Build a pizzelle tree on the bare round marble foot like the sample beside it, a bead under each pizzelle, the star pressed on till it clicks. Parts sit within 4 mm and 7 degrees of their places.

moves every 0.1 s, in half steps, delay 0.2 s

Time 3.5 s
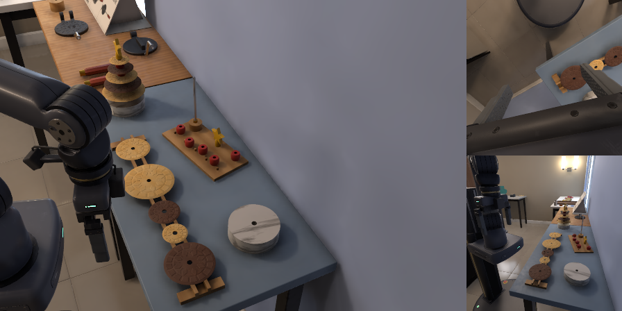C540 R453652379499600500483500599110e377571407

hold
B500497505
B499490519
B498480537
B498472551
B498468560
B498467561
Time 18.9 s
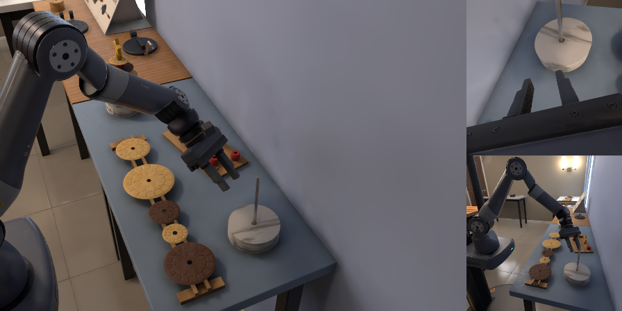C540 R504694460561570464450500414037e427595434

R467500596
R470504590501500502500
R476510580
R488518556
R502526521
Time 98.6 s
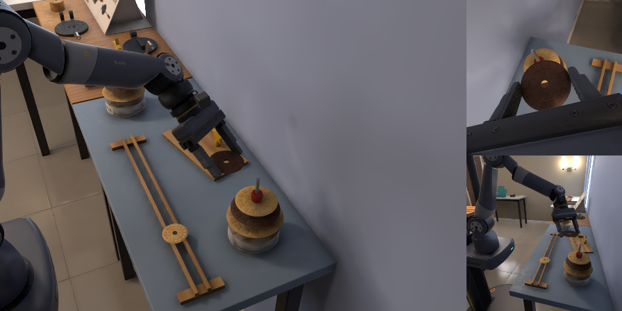C540 R508665437561571464449500414074e416580412

hold
hold
hold
hold
R499500498
hold
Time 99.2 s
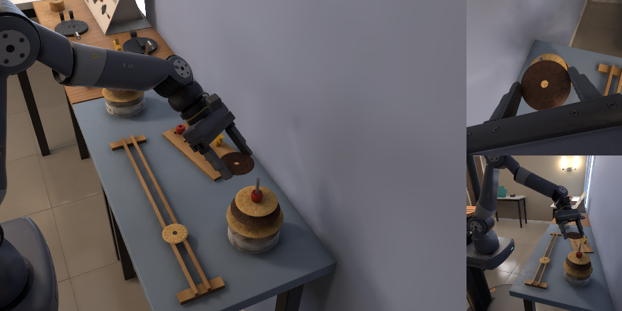C540 R511666436561571465450500414074e417580412

R497502499
R497500499
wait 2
R515498490
R530498480
R542500473
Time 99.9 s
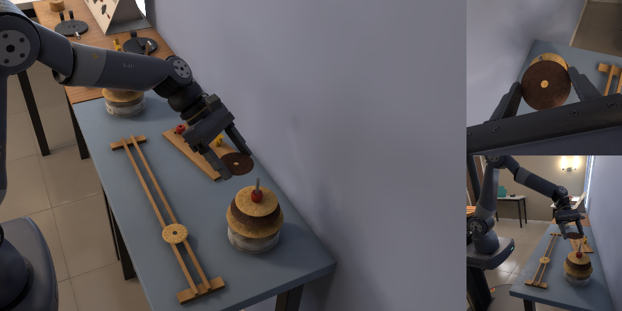C540 R512666436561571465450500414074e418580412

R548500470
R539504475
R524506485
R510510493
R503516496
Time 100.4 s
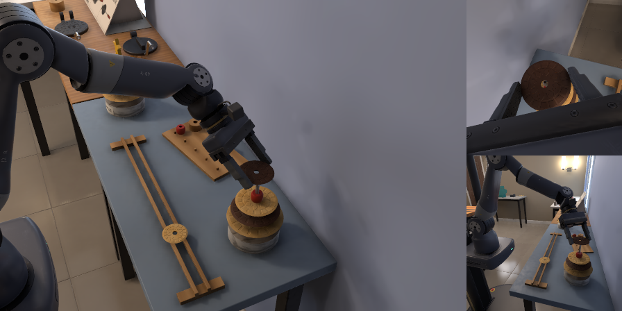C540 R522667430561571465450500414074e424583411

R499524498
R497534499
R496540497
R499542498
R499532498
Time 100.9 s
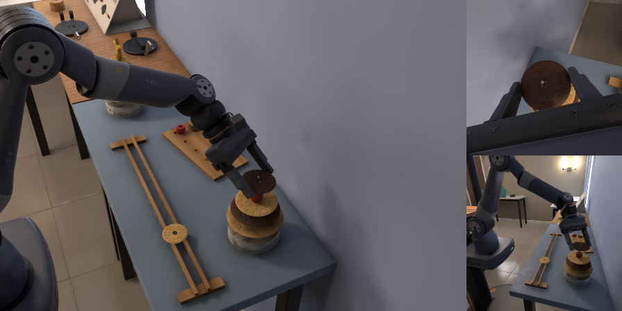C540 R522675430561571465450500414074e427585413

R499522498
hold
R499502498
hold
hold
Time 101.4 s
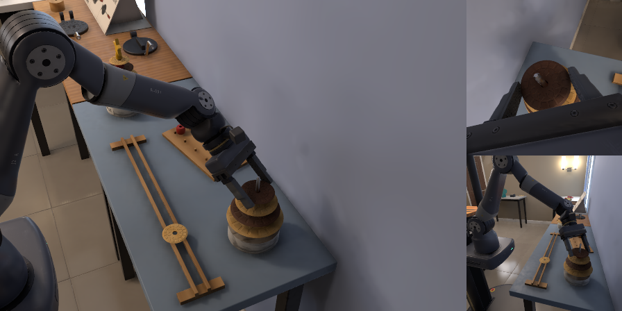C540 R522680430561571465450500414074e429586415

R499498498500500500516
hold
hold
hold
hold
hold
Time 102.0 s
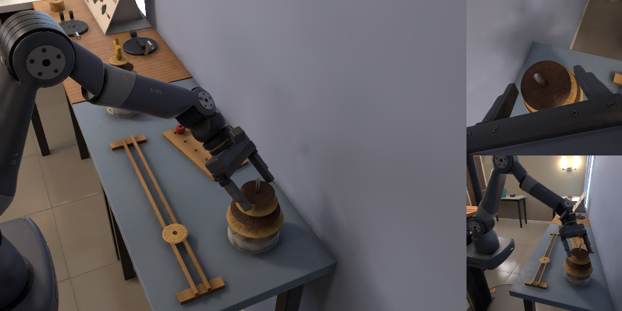C540 R522680430561571465450500414090e429586415

R492492502
R483478507
R465466520
R444458540500498500500
R437470565500494500460
R440498583500488500460
R447520593500484500460
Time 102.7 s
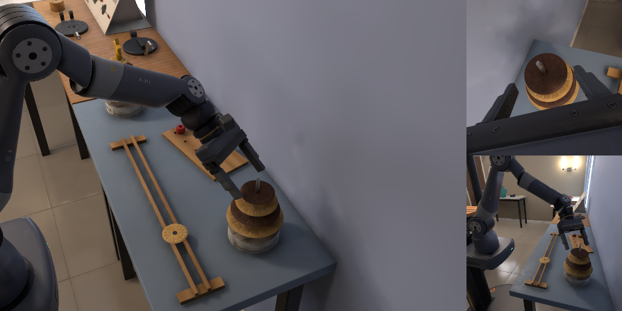C540 R513673437562571465451500413090e421582415

R450526598500484500460
R452526598500484500465
R452526598500484500500
R451526596501484502500
R450526598503484501500
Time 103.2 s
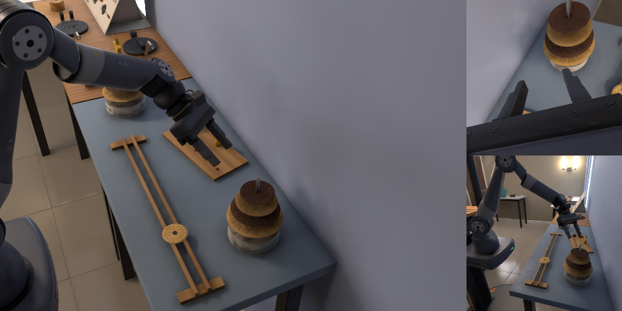C540 R499678463566570474464499407048e417586427

R449526597502484499500
R451524596500484500500
R451524596501484502500
R449526597501484502500
R449526597500484500500
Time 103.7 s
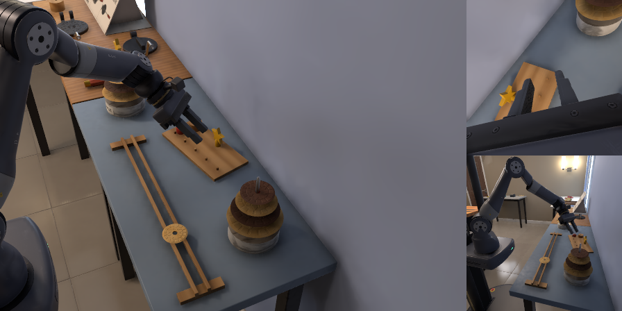C540 R486686490569571484478499402036e413593441

R451526596502482499500
R455528591502482499500
R461532586500484500500
R477534564500486500500
R497534533503490501500
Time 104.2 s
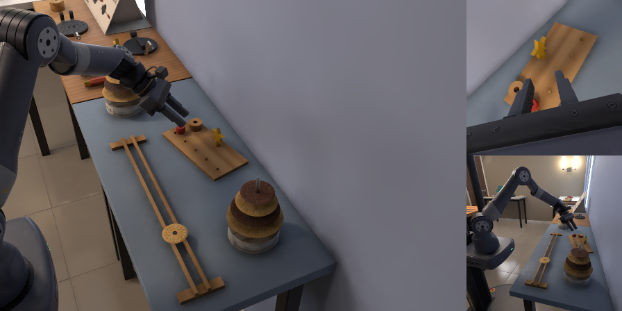C540 R473694516571570495493499400036e408604455

R507526510503494501500
hold
hold
hold
hold
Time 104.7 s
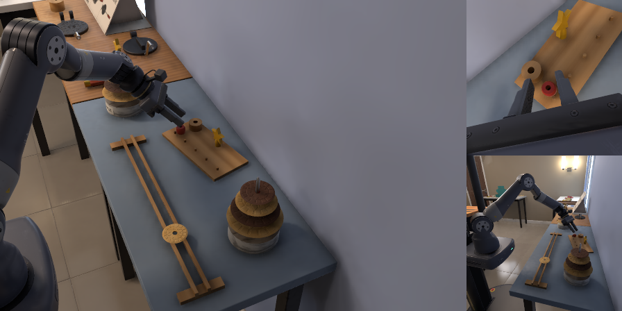C540 R472700523571571500499500400036e409608458

hold
R501496497
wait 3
R498512496
R498526496
R499536498
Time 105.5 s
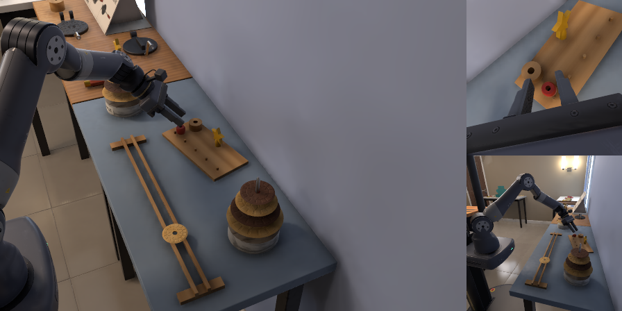C540 R472701523571571500499500400036e409609458

R500536500
R499528498
R499516498
hold
hold
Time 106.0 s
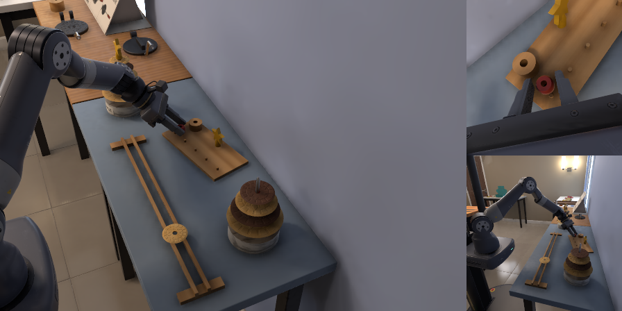C540 R472709523571571500499500400036e410613461

R501498497500500500484
hold
hold
hold
R498496496
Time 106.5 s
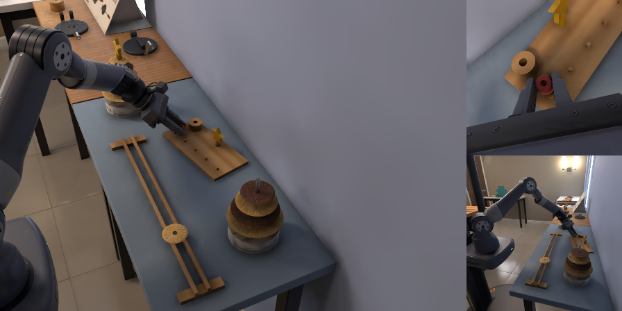C540 R472710523571571499499500400025e410613461

R498484496
R501466493
R508442480500502500500
R518426461500506500500
R530430437500510500500
R539448419500514500500
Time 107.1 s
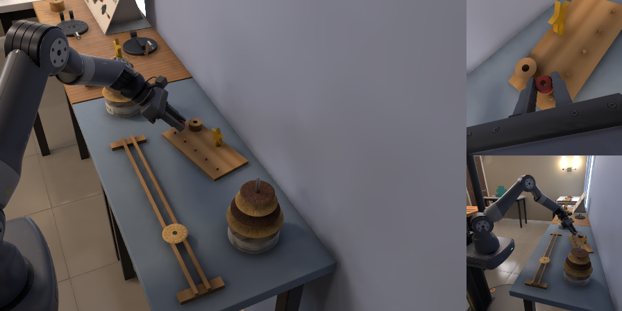C540 R473701520571571499498500400025e410606455

R544456407500516500500
R544458407500516500500
R541458411500516500500
R543458410500516500500
R543458410499514498500
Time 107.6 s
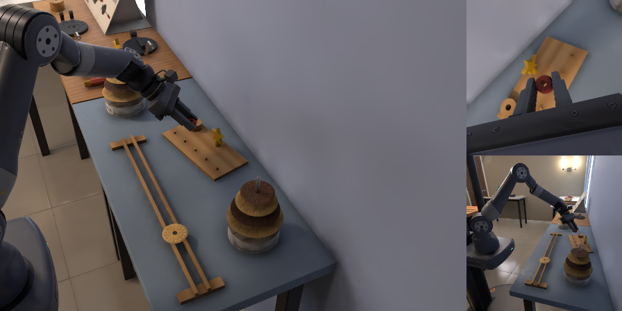C540 R484687498570571490485500401025e413593441

R542458408499514498500
R540458409500516500500
R542458408500516500500
R543458410498516501500
R542458408498516501500
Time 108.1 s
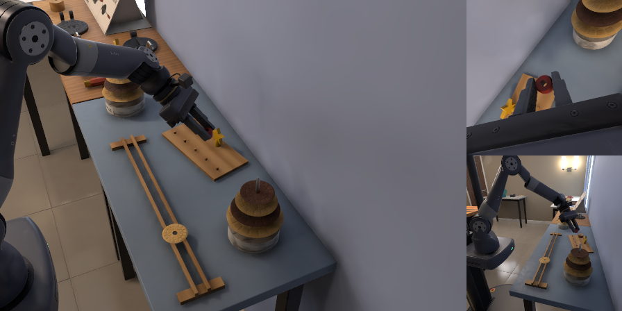C540 R496676474568571480472500404025e415585427

R542458408500516500500
R541460411499516498500
R540462413499514498500
R538466417500514500500
R530480432500512500500
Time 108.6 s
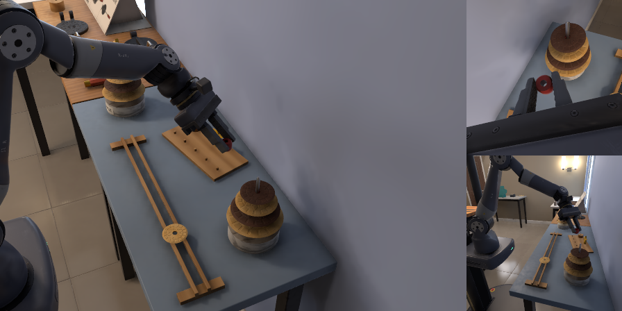C540 R507665450564571470458500409025e416581415

R524494447500508500500
R518502461499506498500
R513504468
R507502483500502500500
hold
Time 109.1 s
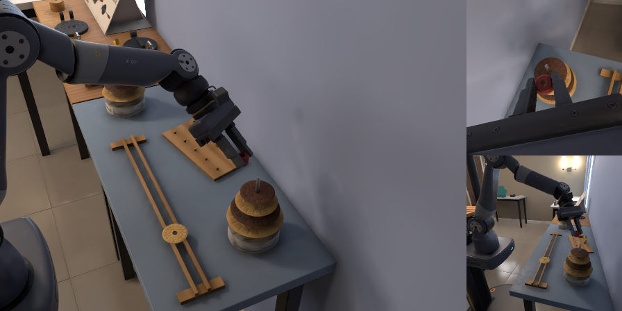C540 R515662435561571465451500413025e418580411

R499500498
hold
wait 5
R510498493
R522500486
R529502482
